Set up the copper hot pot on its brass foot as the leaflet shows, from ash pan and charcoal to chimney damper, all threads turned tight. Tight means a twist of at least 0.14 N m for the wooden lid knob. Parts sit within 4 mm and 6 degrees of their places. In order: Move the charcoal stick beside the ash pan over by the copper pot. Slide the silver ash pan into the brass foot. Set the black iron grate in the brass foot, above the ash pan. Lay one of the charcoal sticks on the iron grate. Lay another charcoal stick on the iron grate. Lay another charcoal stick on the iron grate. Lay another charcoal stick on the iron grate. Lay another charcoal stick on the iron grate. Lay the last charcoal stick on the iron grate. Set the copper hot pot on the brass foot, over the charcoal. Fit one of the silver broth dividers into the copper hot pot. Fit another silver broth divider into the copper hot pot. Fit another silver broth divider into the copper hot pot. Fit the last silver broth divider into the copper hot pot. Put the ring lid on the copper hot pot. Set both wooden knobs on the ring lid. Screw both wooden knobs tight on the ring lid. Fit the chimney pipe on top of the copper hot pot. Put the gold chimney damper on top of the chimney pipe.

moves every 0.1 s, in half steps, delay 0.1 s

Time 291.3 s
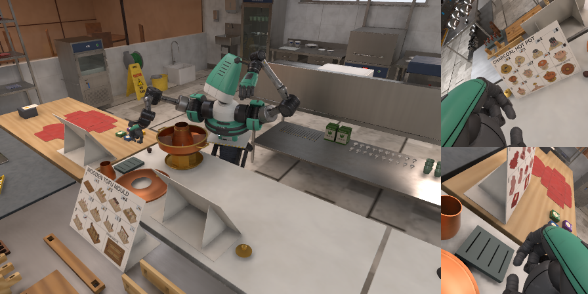C529 R382700620498600498421499561006t518531606i518560607m506543574r490540566l479539559e396653690 L533626594500600500549500587005t518469606i518441607m506457574r490460565l479461559e596644621

Rt499500501 Li499497501 B509503444
B509503439
B508503442
B507503454
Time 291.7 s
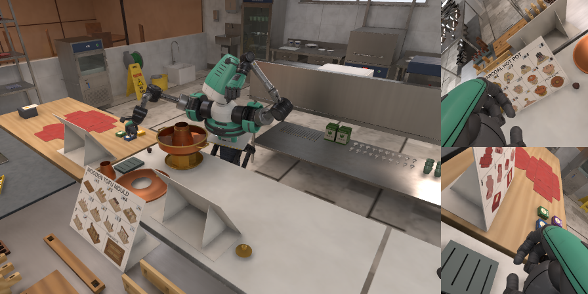C529 R370700637498600498430499572005t517532607i518562608m506543574r490540566l478539560e394653704 L515626589500600500561500579005t518468606i518438607m506457574r490460566l479461560e582644607

B504502471
hold
hold
hold
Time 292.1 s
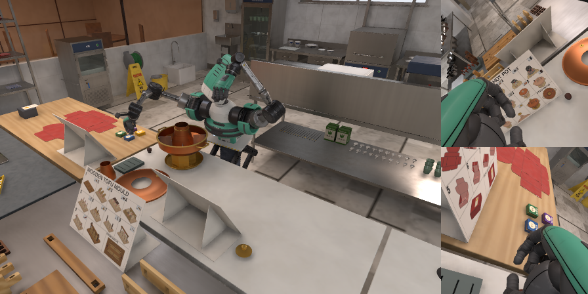C529 R364700649497600498437500578005t517532607i518562608m506543574r490540566l478539560e395653713 L505626588500600500568500573005t518468606i518438608m506457574r490460566l479461560e573644600

hold
hold
R501506484500490500500 L480520503500510500500e508504500
R503510466500480500500 L460544506500520500500e518508501
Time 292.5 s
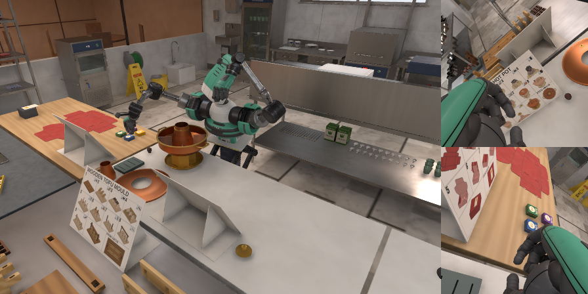C529 R364700649497600498437500578005t517532607i518562608m506543574r490540566l478539560e395653713 L504626588500600500568500573005t518468606i518438608m506457574r490460566l479461560e573645600

R504516450501470501500 L442564508499530501500e516516496
R504520442501464501500 L432576506499534501500e504530484
R504522436500462500500 L422584508499538501500e491536477
R504522436500462500500 L421584509500538503500e486534478
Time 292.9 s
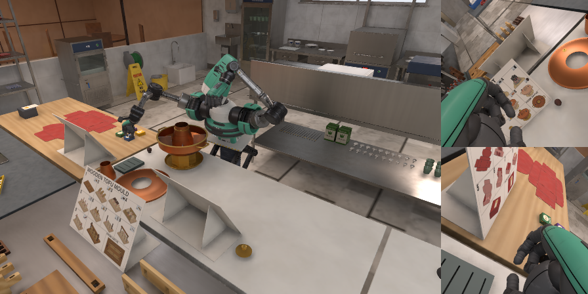C529 R365703640497600499423499564005t517532607i518562608m506543574r490540566l478539560e395653708 L494638590500600499580501560005t517468606i518438608m506457574r490460566l479461560e575648599

R504522439500462500500 L422584511500538503500e477540475
R505520438501460501500 L425584511500538503500e470544473
R505522438500460503500 L425584511500538503500
R504522436499462501500 L424582509500538503500
